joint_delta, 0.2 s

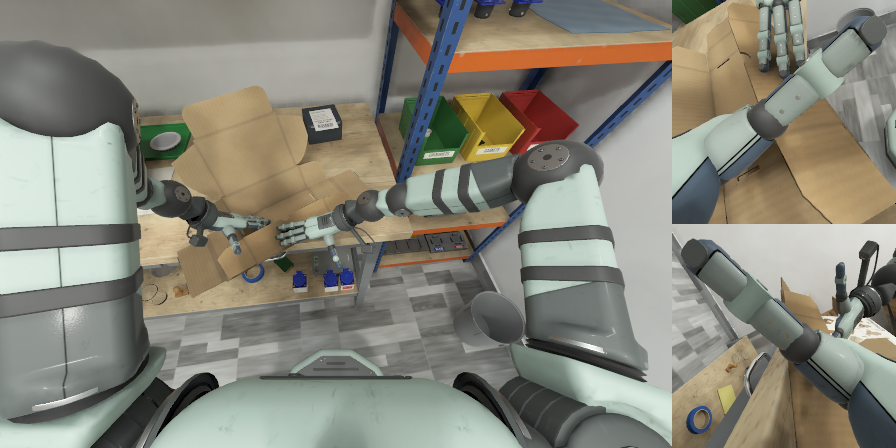R joints 107 18 44 101 -7 -15 -102, 436 63 892, 12 31 -94, -19 94 28, 81, tips 103 1 26, 23 120 82, 4 129 86, -17 126 76. L joints 132 -2 -33 115 -52 -15 -44, 410 242 911, -32 5 -94, -68 69 27, 81, tips 103 -1 27, 22 -121 81, 0 -136 76, -18 -128 73. Torso joints 723. Base. Head 0 56. Camera 121 -2 1444, 56 0 -83, 0 -100 0

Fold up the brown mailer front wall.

R499494501493505503508500t500499500i500500500m500504494r504503495 L486489504482514477523500t500501500i500500500m501510514r495511513 B500500500
